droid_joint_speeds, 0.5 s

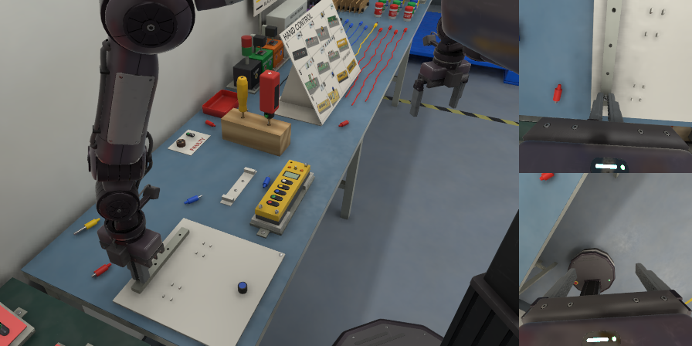R joints -9 0 -5 102 -5 -93 10, 403 -186 935, 0 0 -100, 0 -100 0, 110. L joints 36 74 -108 63 -19 12 46, 220 605 816, 0 0 -100, -70 -71 0, 8. Torso joints 943. Base. Camera -353 550 1493, 74 -25 -63, -33 -94 -1

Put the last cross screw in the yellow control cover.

[0.00, 0.00, 0.00, 0.00, 0.00, 0.00, 0.00, 0.00, 0.08, 0.17, 0.03, 0.20, -0.10, -0.06, -0.06, 1.00, 0.000, 0.000, 0.000, 0.000]
